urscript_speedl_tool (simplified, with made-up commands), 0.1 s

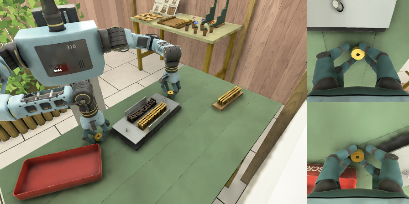R -243 563 462, 0 100 0, 92 0 38, 20, tips 19 -10 131, 19 26 131, -19 10 131, -19 -26 131. L 73 561 745, 0 100 0, -77 0 64, 20, tips 19 10 131, 19 -27 130, -19 -10 131, -19 27 131. Base. Camera 582, -2 64 77, 100 3 0

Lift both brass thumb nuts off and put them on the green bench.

right: speedl(in_tool([0.000, 0.000, 0.000, 0.00, 0.00, 0.00]), a=5)
right: rq_move(199)
right: set_thumb([0.000, -0.030, 0.000])
right: set_index([0.000, 0.024, 0.003])
right: set_middle([0.000, 0.027, 0.001])
right: set_ring([0.000, -0.027, 0.004])
left: speedl(in_tool([-0.002, -0.001, -0.004, 0.00, 0.00, 0.00]), a=5)
left: rq_move(198)
left: set_thumb([0.000, 0.030, 0.000])
left: set_index([0.000, -0.031, 0.001])
left: set_middle([0.000, -0.028, 0.000])
left: set_ring([0.000, 0.026, 0.000])
set_base([0.000, 0.000, 0.00])
